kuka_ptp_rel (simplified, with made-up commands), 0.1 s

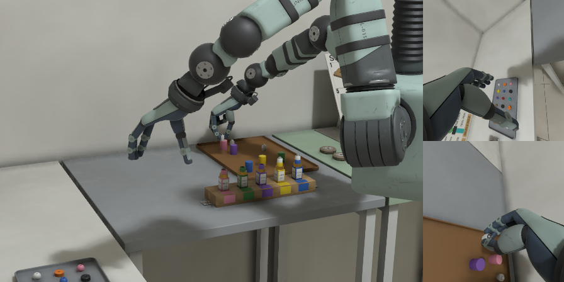R joints 117 34 -13 59 -27 -26 -33, 613 -463 872, -1 0 -100, 97 24 -1, 7, tips 12 28 104, 20 47 105, 5 47 105, -8 35 48. L joints 170 -13 -36 129 -34 -11 -11, 433 287 1053, 0 0 -100, -100 0 0, 81, tips 13 10 103, 18 -89 104, 3 -89 105, -11 -90 102. Torso joints 680. Base. Camera -109 1373 1444, 36 -89 -29, -92 -38 0

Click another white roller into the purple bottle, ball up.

R: PTP_REL {A1 4.33, A2 -1.72, A3 -2.27, A4 6.81, A5 -0.13, A6 2.26, A7 -1.49}
R: GRIP(0.0)
L: PTP_REL {A1 -0.01, A2 -0.05, A3 0.05, A4 -0.03, A5 0.01, A6 -0.01, A7 0.07}
